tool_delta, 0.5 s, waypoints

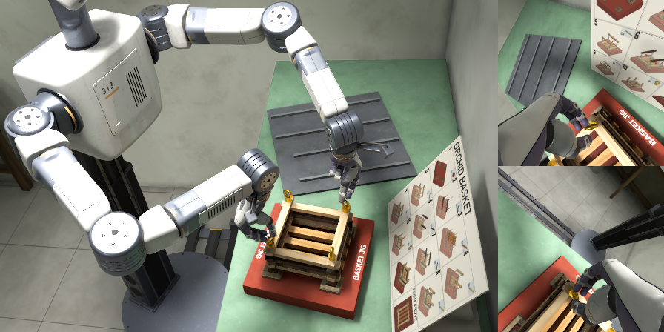R -79 996 768, 47 88 -1, -87 47 17, 12, tips 15 34 124, 23 60 124, 6 62 125, -10 41 58, -22 41 52. L 116 997 872, -27 88 -38, -39 -46 -80, 13, tips 16 -32 125, 23 -61 125, 6 -61 124, -10 -41 58, -22 -41 53. Base. Camera 1198, -9 70 71, 99 12 0

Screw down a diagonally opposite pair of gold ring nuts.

R499491499491438383506t500497501i500502501m500502501r500499506l501497506 L501510499491562382504t499502500i500498501m500498501r500500505l501502505 B500500500
